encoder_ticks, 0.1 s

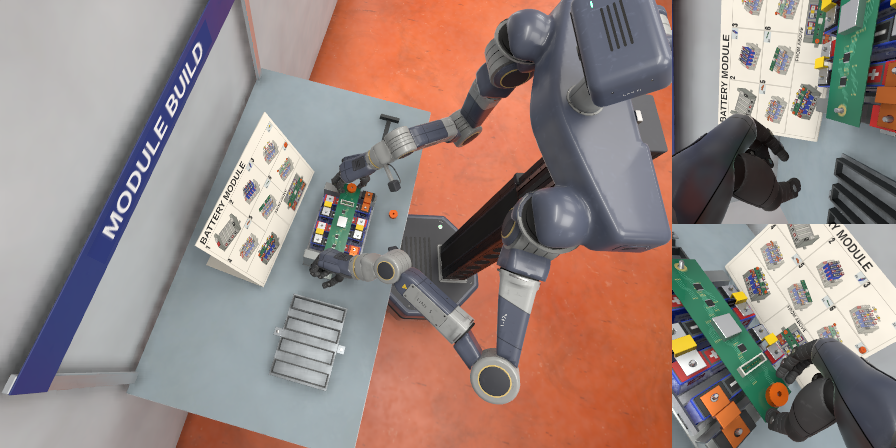R joints -4 5 -29 110 -12 -80 22, 422 -34 133, 0 0 -100, 99 17 0, 39, tips 15 20 124, 23 73 125, 6 74 125, -10 40 66, -21 39 59. L joints 74 67 -109 113 20 -47 6, 502 258 182, 43 42 -80, -70 71 0, 13, tips 16 -27 125, 15 -66 125, 6 -43 74, -10 -40 66, -21 -39 60. Torso joints 730. Base. Camera 510 481 1244, -4 -33 -94, -100 -3 5
1998,2107,1723,3295,1913,1137,2304,39,15,20,124,23,73,125,6,74,125,-10,40,66,-21,39,59,2886,2806,803,3329,2276,1515,2115,13,16,-27,125,15,-66,125,6,-43,74,-10,-40,66,-21,-39,60,730,0,0,2048

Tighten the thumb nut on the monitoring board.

2064,2103,1766,3294,2123,1169,1969,38,15,20,124,23,73,125,6,74,125,-10,40,66,-21,38,59,2884,2806,803,3326,2277,1516,2115,13,15,-27,125,15,-66,125,6,-43,74,-10,-40,66,-21,-39,60,730,0,0,2048
